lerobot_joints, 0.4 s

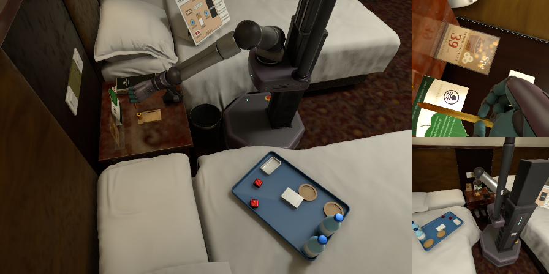R joints -51 59 -46 87 4 -20 -35, 744 179 721, 74 -51 -44, 58 82 1, 0, tips 17 35 106, 19 55 108, 6 43 70, -10 41 62, -21 40 56. Torso joints 433. Base. Camera 476 1062 1546, -5 -59 -80, -100 10 -1
{"j1.pos": -51.2, "j2.pos": 59.3, "j3.pos": -45.5, "j4.pos": 87.3, "j5.pos": 4.3, "j6.pos": -20.0, "j7.pos": -35.4, "grip.pos": 0, "thumb_x.pos": 17.3, "thumb_y.pos": 34.9, "thumb_z.pos": 106.0, "index_x.pos": 18.7, "index_y.pos": 55.5, "index_z.pos": 107.7, "middle_x.pos": 6.4, "middle_y.pos": 43.2, "middle_z.pos": 69.7, "ring_x.pos": -9.8, "ring_y.pos": 40.7, "ring_z.pos": 61.5, "little_x.pos": -21.4, "little_y.pos": 39.9, "little_z.pos": 55.6, "t1.pos": 433.0, "forward.pos": 0.0, "left.pos": 0.0, "turn_left.pos": 0.0}

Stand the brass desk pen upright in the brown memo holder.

{"j1.pos": -44.9, "j2.pos": 55.6, "j3.pos": -37.6, "j4.pos": 85.1, "j5.pos": -2.0, "j6.pos": -16.1, "j7.pos": -33.2, "grip.pos": 0, "thumb_x.pos": 17.3, "thumb_y.pos": 36.1, "thumb_z.pos": 105.5, "index_x.pos": 18.5, "index_y.pos": 54.5, "index_z.pos": 107.1, "middle_x.pos": 6.3, "middle_y.pos": 43.2, "middle_z.pos": 69.7, "ring_x.pos": -9.9, "ring_y.pos": 40.9, "ring_z.pos": 61.3, "little_x.pos": -21.1, "little_y.pos": 39.9, "little_z.pos": 55.6, "t1.pos": 433.1, "forward.pos": 0.1, "left.pos": 0.0, "turn_left.pos": 0.0}
